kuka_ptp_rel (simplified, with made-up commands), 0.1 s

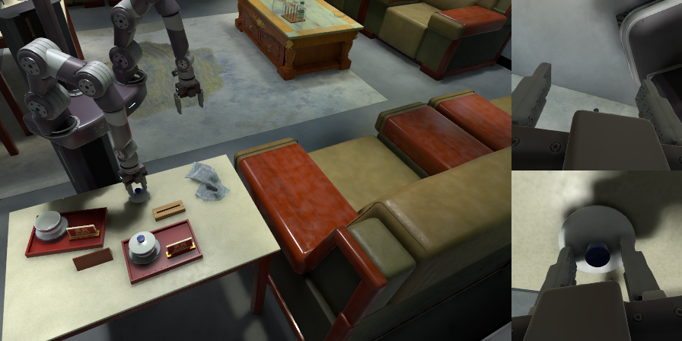R joints -14 16 78 87 8 0 24, 282 -132 657, -1 0 -100, -30 -95 1, 50. L joints 17 14 22 134 1 10 -50, 296 262 825, 1 0 -100, -53 -85 0, 94. Torso joints 621. Base. Camera 1052 -754 1692, -27 65 -71, 90 43 5

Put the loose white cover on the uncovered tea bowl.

R: PTP_REL {A1 0.04, A2 -0.94, A3 1.43, A4 -1.01, A5 -0.13, A6 0.31, A7 0.10}
R: GRIP(10.0)
